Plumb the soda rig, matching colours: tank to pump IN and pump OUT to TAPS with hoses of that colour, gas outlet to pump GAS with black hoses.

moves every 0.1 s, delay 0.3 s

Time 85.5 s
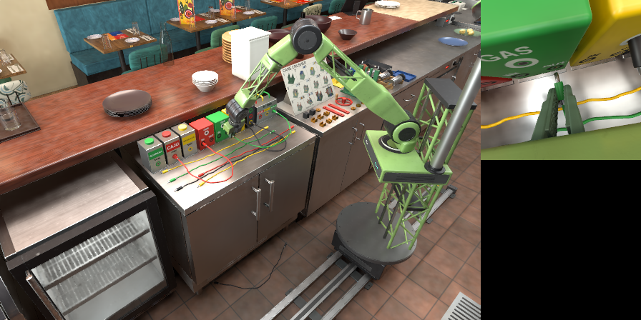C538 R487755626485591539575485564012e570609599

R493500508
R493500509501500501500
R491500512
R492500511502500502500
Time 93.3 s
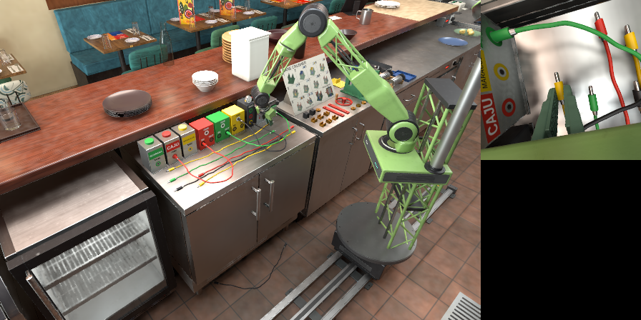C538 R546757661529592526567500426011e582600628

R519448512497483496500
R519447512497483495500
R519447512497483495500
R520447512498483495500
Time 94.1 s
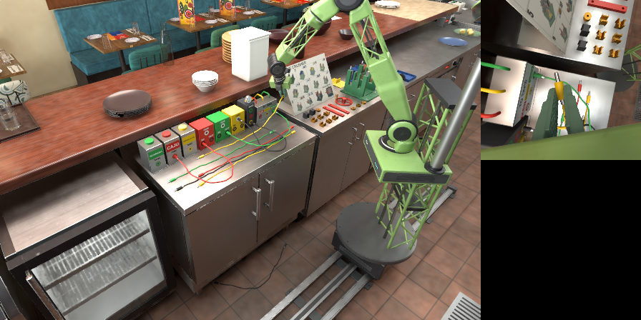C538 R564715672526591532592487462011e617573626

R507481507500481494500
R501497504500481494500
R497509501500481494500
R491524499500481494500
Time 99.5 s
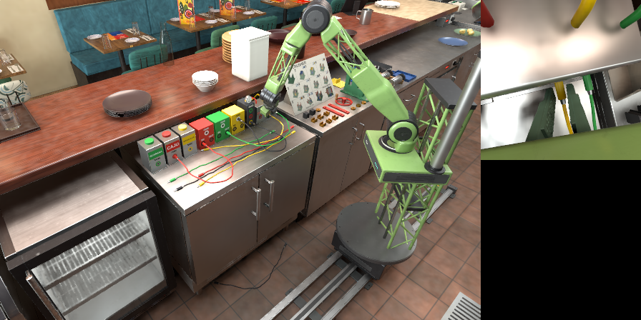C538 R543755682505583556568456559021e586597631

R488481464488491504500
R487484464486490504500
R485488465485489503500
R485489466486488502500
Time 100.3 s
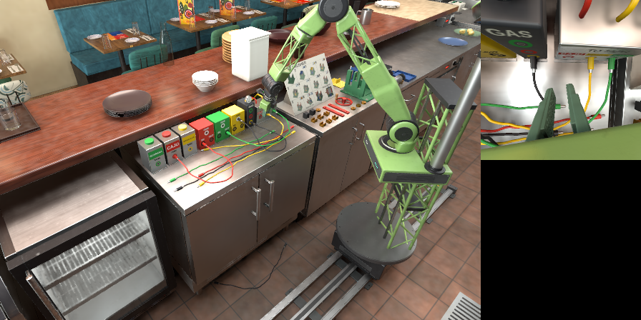C538 R534740656489595530554480582021e601583622

R477495469492487503500
R475496468493486503500
R473499469493486503500
R472500470493485504500
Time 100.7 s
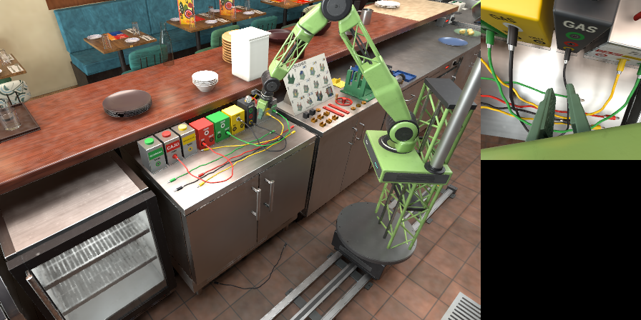C538 R526737643482597515538493592021e603581619

R468501471494485506500
R466502471495485507500
R464505472497485508500
R464507475499486509500
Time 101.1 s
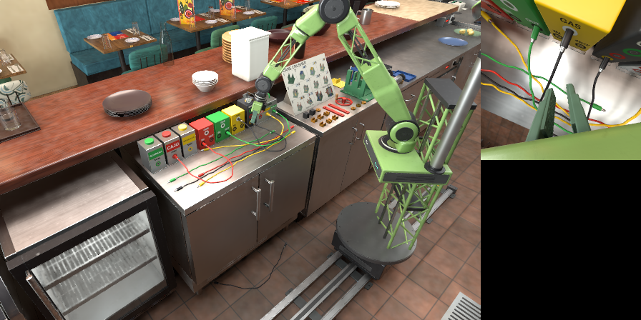C538 R514736630475597501518504598021e600583616

R463508478500488509500
R462510480502489509500
R461513483504490509500
R463514486504491509500
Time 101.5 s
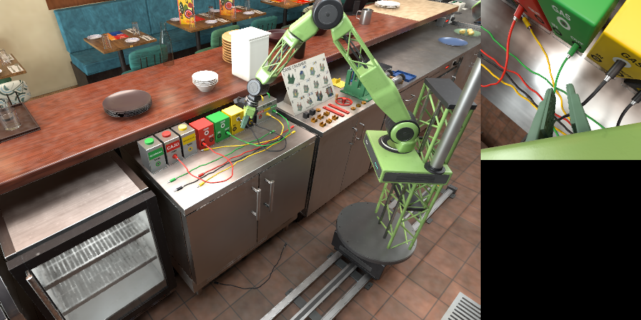C538 R499739619465593491497508600021e593588613

R466513489504492508500
R468513491505493508500
R471511492505494507500
R474510493504495506500
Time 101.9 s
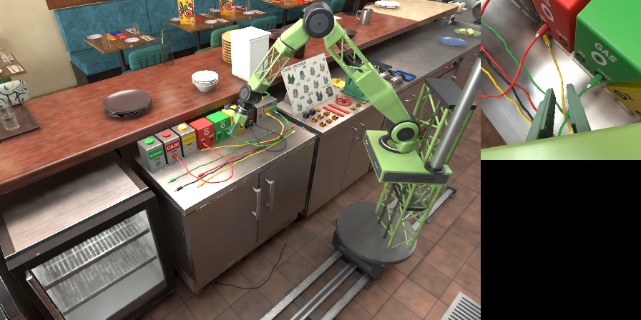C538 R483744612455589490482502598021e584595609

R482506495503496504500
hold
hold
R500500501
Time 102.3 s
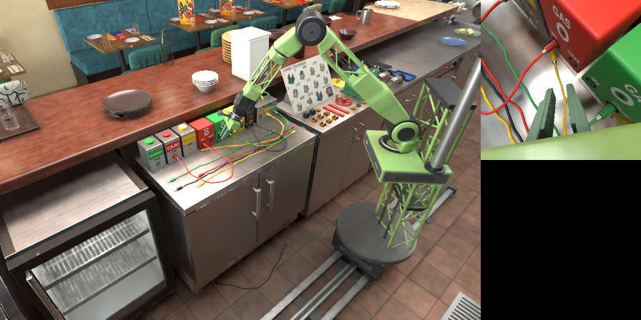C538 R472749608448585491474494596021e576603607

hold
hold
hold
R500501500500500499500
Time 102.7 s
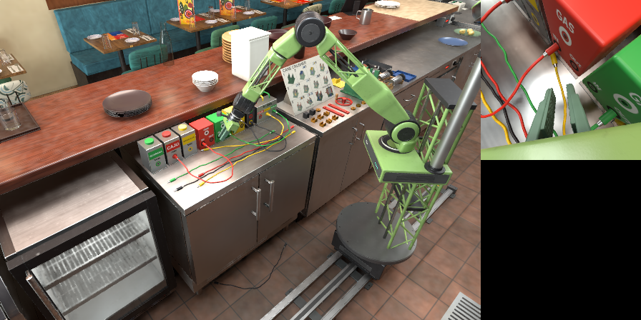C538 R471749608447585492473493596021e575604607

R500503500500501497500
R500504499500501496500
R500505499500501496500
R500505500500502496500
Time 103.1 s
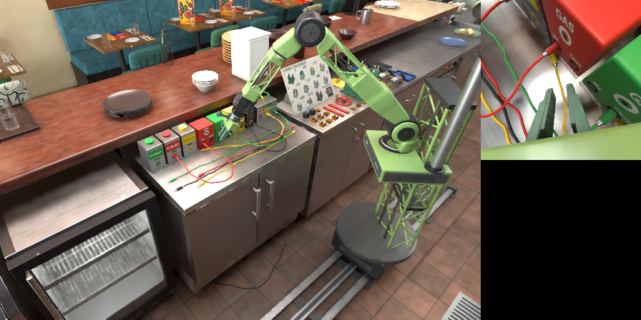C538 R471749608448585492473493596021e575604607

R500506500501502495500
R500506500501502495500
R500506501502502495500
R500507501503502495500
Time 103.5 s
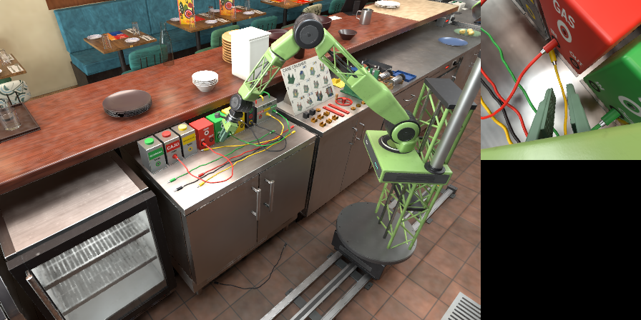C538 R471751608453588493475494597021e573606606

R500507500504502494500
R500507500504502494500
R501508501505502494500
R500507501506503495500
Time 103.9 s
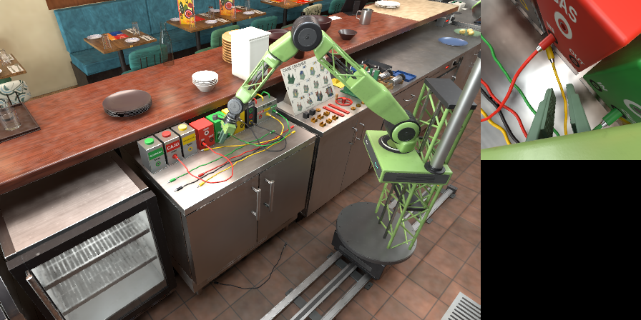C538 R471754608460592497477493597021e571608605

R499506501506503497500
R500506501505501499500
R500512501
R500516500501500500500
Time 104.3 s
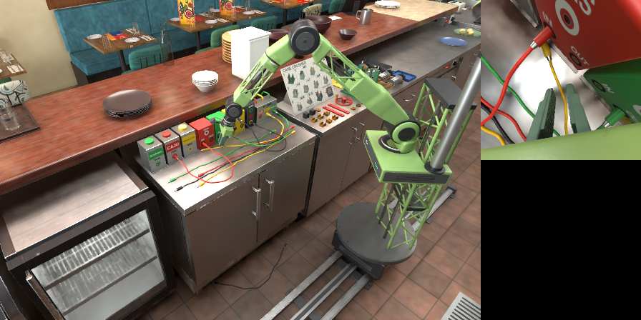C538 R471757608467594506480487597021e569611601

R500513500
R500506500
R500502500
hold
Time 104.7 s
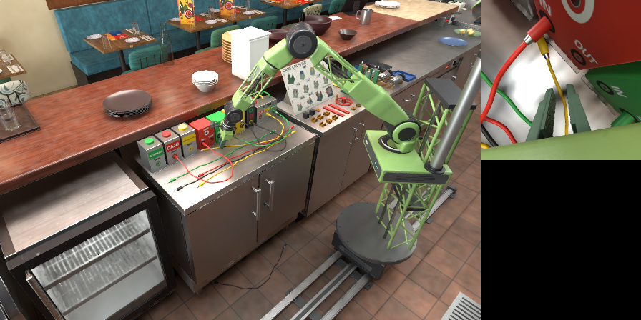C538 R471762609468594509480484597021e566614600

hold
R500501500500500500479
R500502500
R500502500
hold
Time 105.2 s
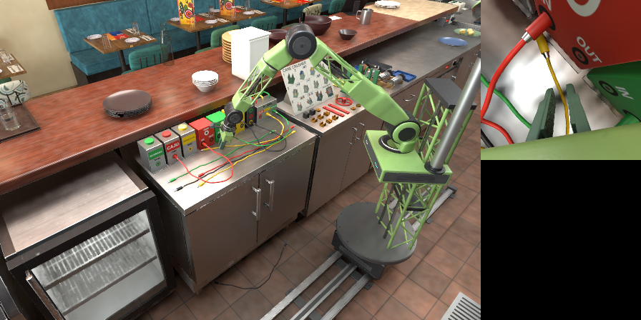C538 R471763609468594509480484597021e565615600

hold
hold
hold
R503497498499504500500
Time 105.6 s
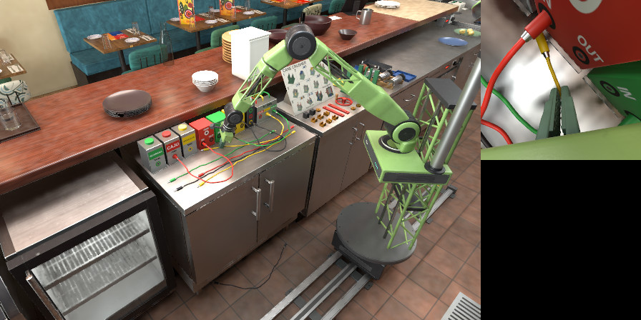C538 R471764609468594509480484597005e565615600

R507495497499509500500
R511494495498513500500
R513496494498516499500
R514498493498517499500
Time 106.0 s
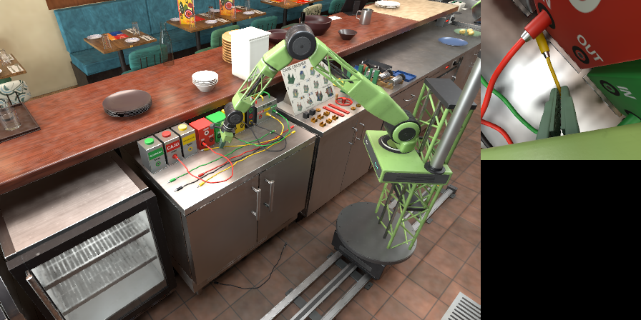C538 R471763608468594509482485597004e566615600

R514500493498518500500
R514501493497518500500
R514500492497518500500
R515499492498518500500
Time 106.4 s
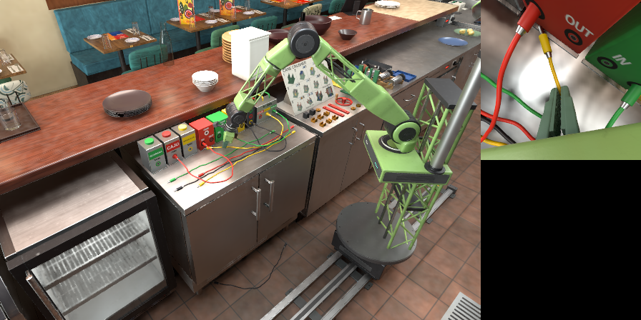C538 R477761606471595513504487599004e568612596

R515499493498518501500
R514500494498517501500
R512500494498515501500
R509500495498511500500
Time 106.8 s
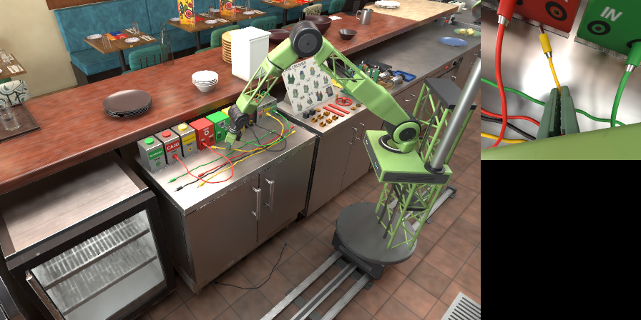C538 R483762603475595517530491595004e569610593

R506500497499508500500
R503501499
hold
hold
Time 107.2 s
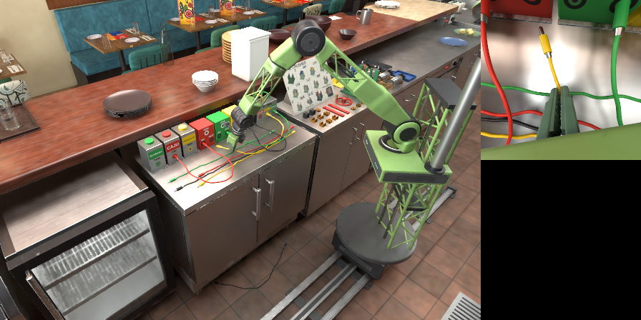C538 R488761600477595520550494586004e571608590

R500500500
R500500500500500500516
hold
hold
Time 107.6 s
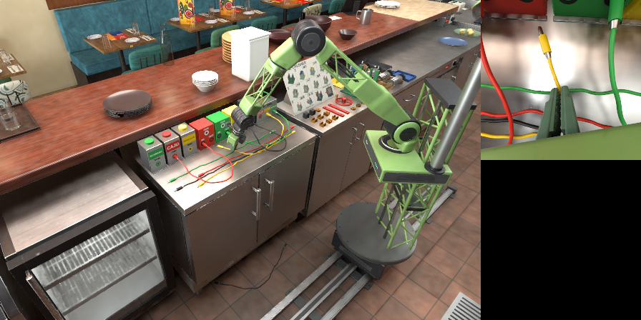C538 R489762600478595520553495585004e571608590

hold
hold
hold
R500498500500500501500
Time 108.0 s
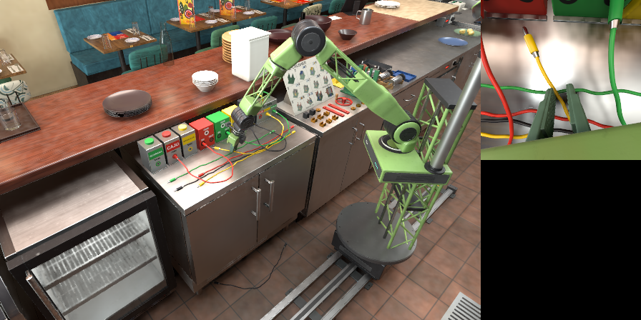C538 R489762600478595520553495585020e571608590

R497490501
R493482504501499503500
R487482507502499505500
R482487509502499507500
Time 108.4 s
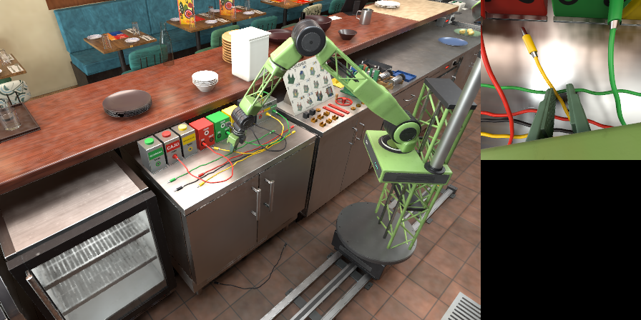C538 R489761600477595520553495585020e571608590

R478492511503498508500
R478495512503498508500
R478496511503498508500
R477496511503498509500
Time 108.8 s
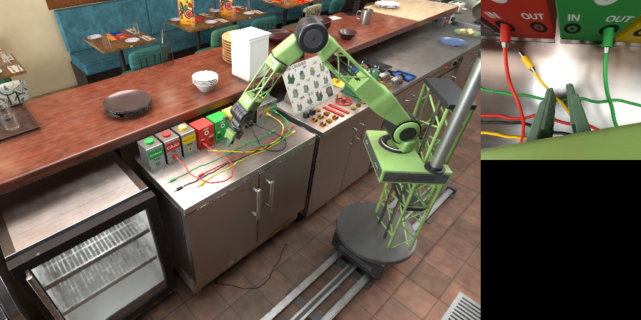C538 R482754603469593522552497585020e573605591

R479495511503498508500
R483496509502499507500
R490498505501499504500
hold
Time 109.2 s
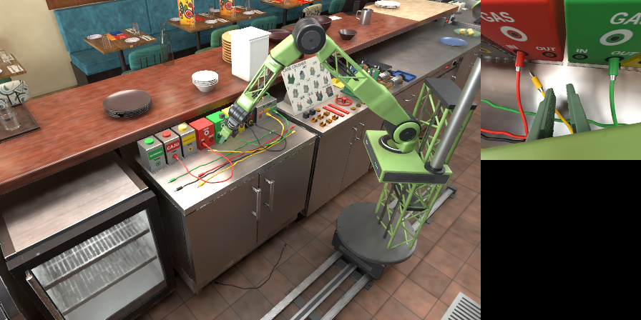C538 R473753608458587525550499587020e572607593

hold
hold
hold
hold
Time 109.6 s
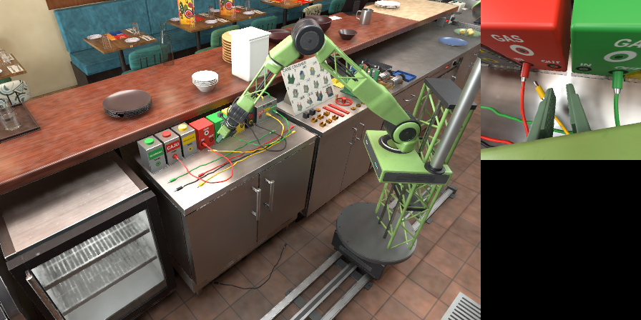C538 R469752610454585526549500587020e571608594

hold
R499501497502497499500
R497502492503493499500
R496503487504490498500
R496503484505487498500
R495504482506485498500
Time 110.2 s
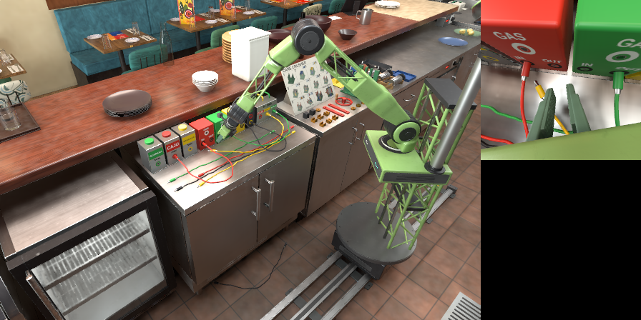C538 R469752609454585526546498589020e571608593

R494505482506485498500
R490509486505487498500
R487514492504490499500
R486517498502494500500
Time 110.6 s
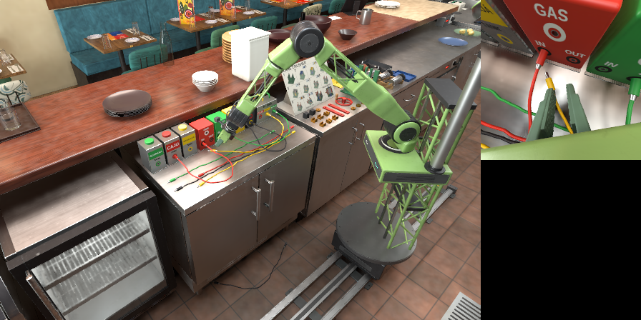C538 R467754602451584523528490596020e570609590

R489516502501498500500
R493511503
R497507501
hold
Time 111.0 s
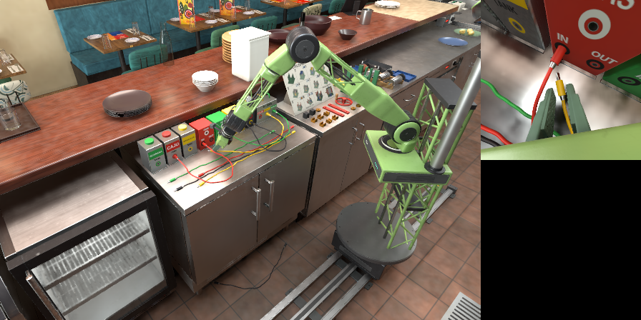C538 R462760599450584521515485598020e566615589

R500501500
hold
hold
R500501500500500500479
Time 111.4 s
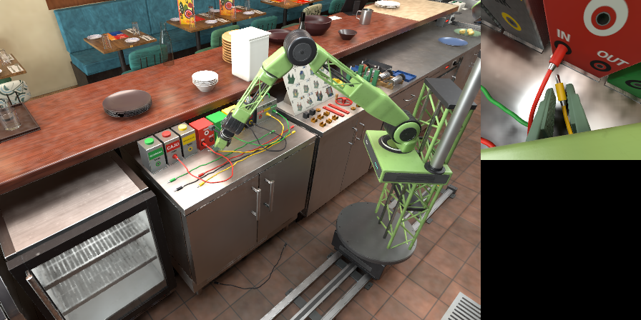C538 R461762600450584521516485598020e563618589

hold
hold
hold
hold
hold
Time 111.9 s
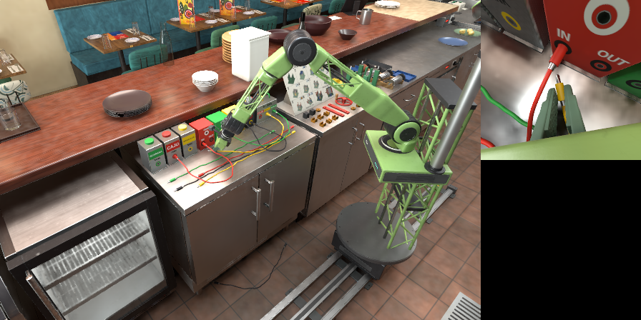C538 R461762600450584521516485598013e563618589

R503487497
R506472495
R511457495501503500500
R513452498501505500500
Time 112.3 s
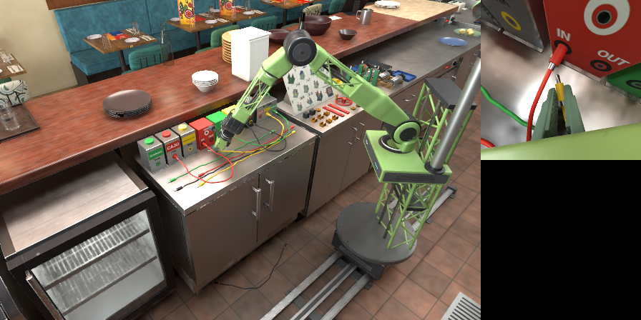C538 R461762600450584521516485598012e563618589

R515448499501507500500
R515446502502508500500
R515446502502508499500
R516446503502508499500
